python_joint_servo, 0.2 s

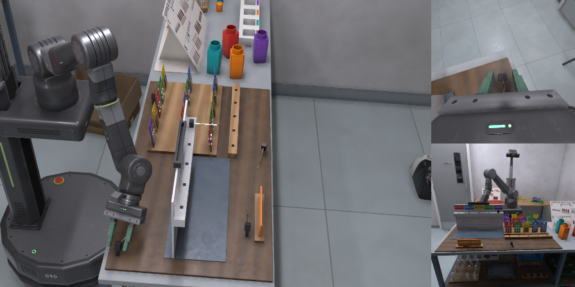R joints 50 64 87 -88 33 133, 374 -575 47, -17 -65 -74, -97 25 1, 40. Torso joints 502. Base. Camera 651 -1558 1375, -1 73 -68, 100 5 4
arm.servo_j([0.878, 1.109, 1.517, -1.531, 0.582, 2.317])
arm.gripper.move(0.040)
torso.move(0.502)
base.move(0.000, 0.000, 0.000)

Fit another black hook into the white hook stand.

arm.servo_j([0.879, 1.109, 1.516, -1.530, 0.581, 2.315])
arm.gripper.move(0.009)
base.move(0.000, 0.000, -0.001)
